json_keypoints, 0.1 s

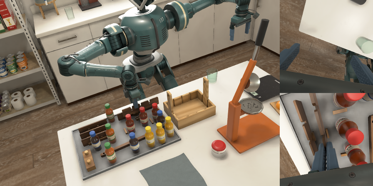R 338 -288 863, 0 0 -100, 99 -16 0, 4. L 345 443 999, 0 0 -100, 0 -100 0, 110. Base. Camera 1293 -668 1720, -73 32 -61, 50 85 -15
{"right": {"points": [338.0, -288.0, 982.6, 326.5, -286.3, 862.5, 350.0, -290.1, 862.6]}, "left": {"points": [344.8, 442.7, 1119.1, 344.8, 377.8, 999.1, 344.8, 507.8, 999.1]}, "base": [0.0, 0.0, 0.000]}

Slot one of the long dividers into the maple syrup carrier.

{"right": {"points": [348.4, -244.8, 998.6, 338.7, -243.4, 878.5, 358.4, -246.6, 878.6]}, "left": {"points": [345.2, 442.9, 1118.8, 345.1, 377.9, 998.8, 345.2, 507.9, 998.8]}, "base": [-0.1, -0.1, 0.000]}
